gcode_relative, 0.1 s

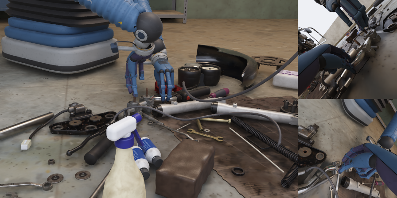R 744 -356 96, 5 -6 -100, -75 66 -8, 23, tips 15 22 145, 24 60 142, 7 61 142, -9 32 70. L 779 -216 34, 33 -30 -90, -66 60 -44, 19, tips 14 -24 144, 23 -58 143, 5 -58 143, -9 -35 58. Camera 1292 -1134 442, -50 79 -37, 84 54 3

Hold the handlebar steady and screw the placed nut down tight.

T1 G91 G1 X0.0 Y0.0 Z0.0 A0.0 B0.0 C0.0 S22.4
T2 G91 G1 X0.0 Y0.0 Z0.0 A0.0 B0.0 C0.0 S3.8
